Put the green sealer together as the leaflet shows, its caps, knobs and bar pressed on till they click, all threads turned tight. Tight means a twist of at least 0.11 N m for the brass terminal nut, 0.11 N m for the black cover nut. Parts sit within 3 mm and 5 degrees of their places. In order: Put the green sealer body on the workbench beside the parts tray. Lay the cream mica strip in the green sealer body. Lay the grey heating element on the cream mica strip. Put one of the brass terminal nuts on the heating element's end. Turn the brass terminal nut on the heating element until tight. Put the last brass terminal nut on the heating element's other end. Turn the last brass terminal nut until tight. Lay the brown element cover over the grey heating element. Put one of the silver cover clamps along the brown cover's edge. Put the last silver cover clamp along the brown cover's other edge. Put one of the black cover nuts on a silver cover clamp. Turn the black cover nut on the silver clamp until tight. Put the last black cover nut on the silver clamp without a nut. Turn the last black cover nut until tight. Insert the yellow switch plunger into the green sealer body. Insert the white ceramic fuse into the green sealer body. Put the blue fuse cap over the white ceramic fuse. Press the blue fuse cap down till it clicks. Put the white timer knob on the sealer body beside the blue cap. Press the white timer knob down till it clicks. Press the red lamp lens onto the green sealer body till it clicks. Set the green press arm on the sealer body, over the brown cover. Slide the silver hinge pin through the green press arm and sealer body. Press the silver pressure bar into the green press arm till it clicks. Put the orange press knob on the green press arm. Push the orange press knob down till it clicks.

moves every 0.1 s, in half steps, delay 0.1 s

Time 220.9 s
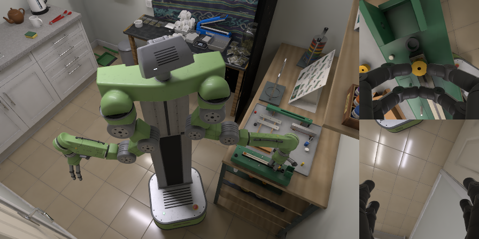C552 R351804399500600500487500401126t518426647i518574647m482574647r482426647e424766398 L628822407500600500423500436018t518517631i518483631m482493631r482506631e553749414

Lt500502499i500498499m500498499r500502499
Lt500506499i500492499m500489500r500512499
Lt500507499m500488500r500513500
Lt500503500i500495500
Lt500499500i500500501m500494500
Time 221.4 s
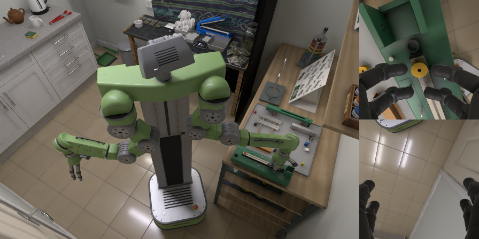C552 R351804398500600500487500401126t518426647i518574647m482574647r482426647e424766398 L628822407499600500423500436031t518523630i518475630m482481630r482519630e553749414

Li500503500
Li500504500
Lt500499500
hold
hold
L495500494500452500500
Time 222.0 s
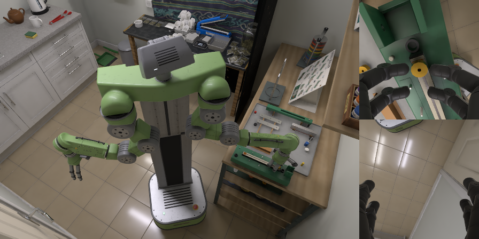C552 R351804398500600500487500401126t518426647i518574647m482574647r482426647e424766398 L628822407499600500423500436025t518521630i518479630m482479630r482520630e553749414

L490500489500412500500t500498500i500503500m500502500r500497500
L491500491500430500500t500496500i500505500m500504500r500495500
L496498497500472500500t500496500m500504500
Lt500496500i500501500m500504500r500495500e491544500
Lt500502500m500504500r500495500
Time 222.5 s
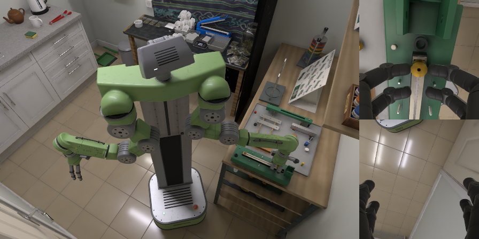C552 R351804398500600500487500401126t518426647i518574647m482574647r482426647e424766398 L627822405499600500457500410019t518517631i518482631m482483630r482515630e552747414

Li500499500m500504501r500495500e491546500
Lm500504500r500495500e491546500
Lm500505500r500495500e491546500
Lm500505500r500495500e491546500
Lm500505500r500495500e491546500
